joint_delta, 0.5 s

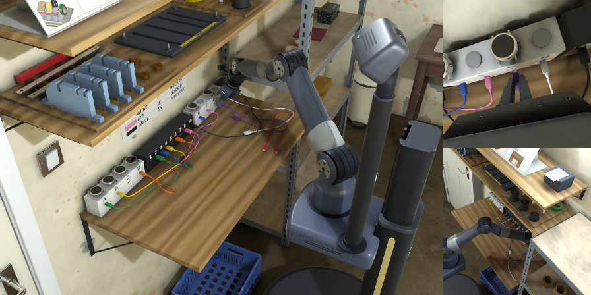R joints 31 56 54 18 48 -40, 668 -305 971, 46 0 -89, -1 -100 0, 12. Torso joints 528. Base. Camera -216 1256 2085, 39 -69 -60, -88 -48 -1

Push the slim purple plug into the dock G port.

R491523453489521520488 B500500500
